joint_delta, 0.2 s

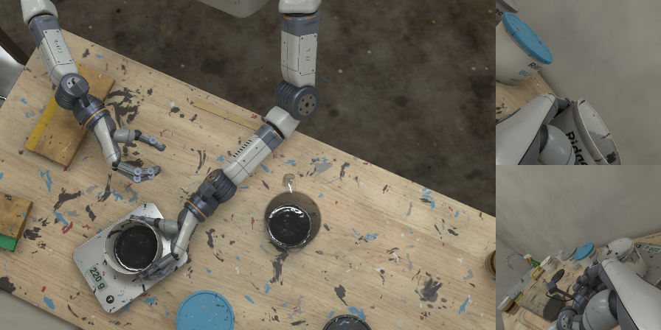R joints 70 37 -77 89 -50 21 -156, 504 68 169, -26 93 -24, 96 27 0, 31, tips 15 23 124, 21 70 125, 4 70 125, -13 71 122, -28 72 109. L joints 41 22 -39 61 71 3 61, 684 98 82, 57 -82 2, -82 -57 3, 96, tips 12 16 121, 22 -106 124, 3 -104 125, -13 -104 122, -28 -105 101. Torso joints 557. Camera 664 357 1269, -20 -10 -97, -42 91 -1

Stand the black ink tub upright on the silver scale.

R500500500500500500500501t500500500m500500500r500500500l500500500 L501501498499501499502500t500502499i500498499m500498500r500498500l500498499
